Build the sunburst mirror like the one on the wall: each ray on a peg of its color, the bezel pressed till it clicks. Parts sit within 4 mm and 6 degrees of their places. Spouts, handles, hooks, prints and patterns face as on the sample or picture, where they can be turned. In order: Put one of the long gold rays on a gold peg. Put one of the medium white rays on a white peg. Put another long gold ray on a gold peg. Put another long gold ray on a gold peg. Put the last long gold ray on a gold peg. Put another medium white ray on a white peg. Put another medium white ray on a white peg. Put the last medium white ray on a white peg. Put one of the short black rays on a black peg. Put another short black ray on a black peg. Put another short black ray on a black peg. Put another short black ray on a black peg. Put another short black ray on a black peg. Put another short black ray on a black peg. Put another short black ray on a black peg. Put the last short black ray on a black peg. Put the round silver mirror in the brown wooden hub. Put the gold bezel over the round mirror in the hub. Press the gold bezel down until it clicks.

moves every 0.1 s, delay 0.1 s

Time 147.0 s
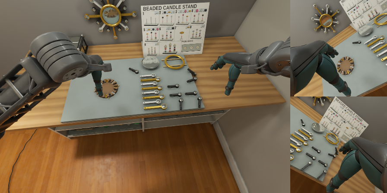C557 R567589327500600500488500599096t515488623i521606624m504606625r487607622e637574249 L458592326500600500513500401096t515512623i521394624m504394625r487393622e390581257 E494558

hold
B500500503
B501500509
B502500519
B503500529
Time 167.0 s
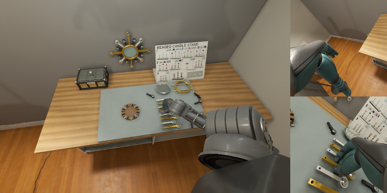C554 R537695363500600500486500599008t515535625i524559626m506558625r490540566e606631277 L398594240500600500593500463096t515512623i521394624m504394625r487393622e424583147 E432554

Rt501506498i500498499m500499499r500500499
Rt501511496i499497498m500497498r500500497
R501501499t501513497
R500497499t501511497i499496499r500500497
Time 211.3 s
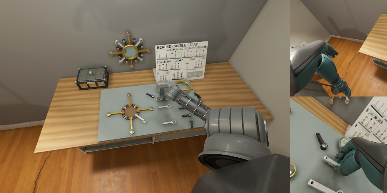C554 R533693386500600500486500599006t515535624i524556625m506556625r490541561e599634296 L398594240500600500593500463096t515512623i521394624m504394625r487393622e424583147 E432554

R481483497502490499500
R464487494504482499500e501493517
R450491492506475500500r500501498e498492524
R437495490507469500500
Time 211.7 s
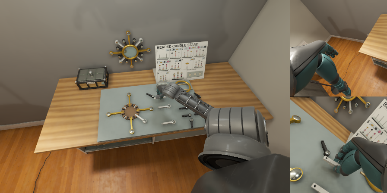C554 R526686385501600503473497596006t515535624i524556625m506556625r490542558e600631300 L398594240500600500593500463096t515512623i521394624m504394625r487393622e424583147 E432554

R433499489507466501500
R437504490507468502500
R447508492506472502500
R462512494504480502500r500501499
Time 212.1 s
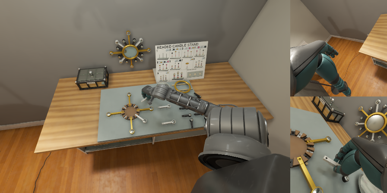C554 R500685382497599513435489575006t515535624i524556625m506556625r490542557e596628313 L398594240500600500593500463096t515512623i521394624m504394625r487393622e424583147 E432554

R476513496502487502500
R489510498501494501500
hold
R499500500
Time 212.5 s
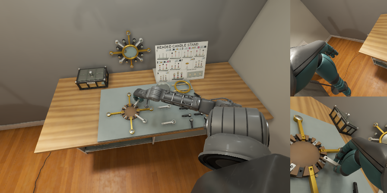C554 R489690380493599516421485559006t515535624i524556625m506556625r490543556e591627320 L398594240500600500593500463096t515512623i521394624m504394625r487393622e424583147 E432554

hold
hold
R499505500
R498510501499500500500
R498511500
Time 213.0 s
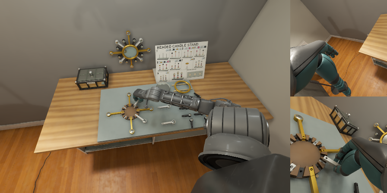C554 R488691380493599516421485559006t515535624i524556625m506556625r490543556e591627320 L398594240500600500593500463096t515512623i521394624m504394625r487393622e424583147 E432554

R499507501
R501504499
R503503499
R502503499497501498500
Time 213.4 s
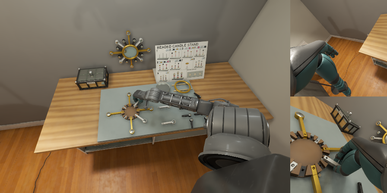C554 R488694380493599515421485559006t515535624i524556625m506556625r490543556e589628319 L398594240500600500593500463096t515512623i521394624m504394625r487393622e424583147 E432554

R499504501494501495500
R497505503491501495500
R498506504490500496500t501507498i500496499
R500505502492500498500t500502500i500499500m500499500
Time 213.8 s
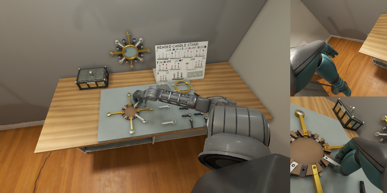C554 R488696380498600506421495561006t515535624i524556625m506556625r490543556e587627323 L398594240500600500593500463096t515512623i521394624m504394625r487393622e424583147 E432554

Rt500499500i500501500m500501500
Rt500497500i499504500m500503500
Rt500495500i500505500m500505500
Ri500504500
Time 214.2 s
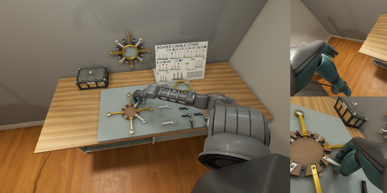C554 R488696381499600501421499561009t515534624i524558626m506559626r490543556e586625326 L398594240500600500593500463096t515512623i521394624m504394625r487393622e424583147 E432554

Rm500502500
Rt500495501
hold
Rt500495501
Rt500494501
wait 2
R501496499t500494500
R501490499
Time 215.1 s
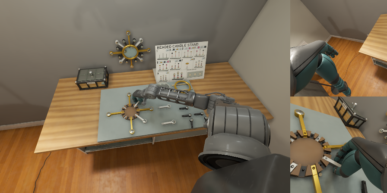C554 R488696381499600501421499561015t515531624i524562626m506562626r490543556e586625326 L398594240500600501593500463096t515512623i521394624m504394625r487393622e424583147 E432554

R500482500t500499500i500501500m500501500r500499502
R500479501t500504500r500498506
R503484498500496500500t500505500r500497507
R508492495500490500500r500498506
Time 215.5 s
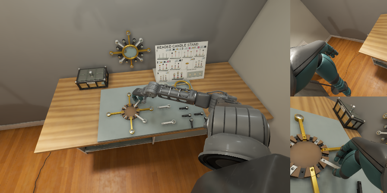C555 R492694382499600501421499561020t515528624i524562626m506562626r490542558e591627329 L401597242500600501593500462096t515512623i521394624m504394625r487393622e427586149 E432554

R516496490500482500500r500499504
R522497486500475500500
R525497483500470499500
R525497482500469499500r500500501
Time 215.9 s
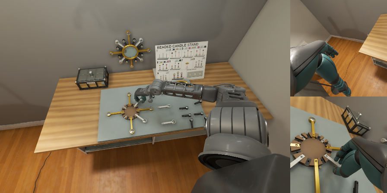C555 R497692378499600501409499542016t515531624i524563626m506562626r490540565e598616333 L401597242500600501593500462096t515512623i521394624m504394625r487393622e428586149 E432554

R524498482500468500500e511473506
R525499481500467500500
R526499479500466500500
R527499478500464500500
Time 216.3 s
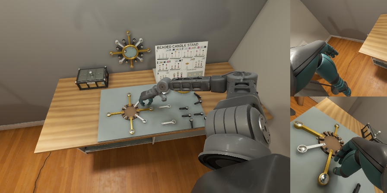C554 R503687369500600501400500498016t515531624i524562626m506562626r490540566e599600335 L398594240500600501593500463096t515512623i521394624m504394625r487393622e424583147 E432554

R528500478500463500500
R528501478500462500500
R528501479500462500500e500496502
R529502478500463499500e500499501
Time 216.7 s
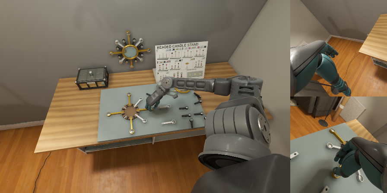C554 R514687360499600501413499450016t515531624i524563626m506562626r490540566e602602331 L398594240500600501593500463096t515512623i521394624m504394625r487393622e424583147 E432554

R529502478500463499500e500503499
R528503477500463499500
R527503478500462500500e499500501
R528503479500462499500e500501499
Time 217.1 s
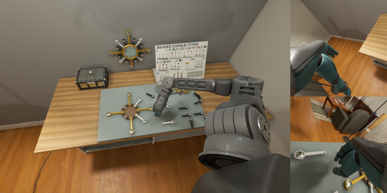C555 R529691352499600500449500414016t515531624i524563626m506562626r490540566e607606332 L401597242500600500593500462096t515512623i521394624m504394625r487393622e427586149 E432554

R527504479500465499500
R523504481500470499500e502500498
R518505486500476500500e502504496
R512505490500484500500
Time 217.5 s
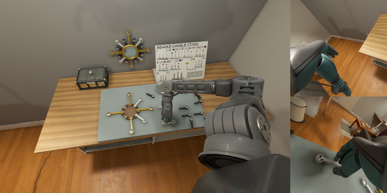C554 R536689343499600500496500400016t515531624i524563626m506562626r490540566e603602331 L398594240500600500593500463096t515512623i521394624m504394625r487393622e424583147 E432554

R507503495500491500500
R503501499500496499500
hold
hold
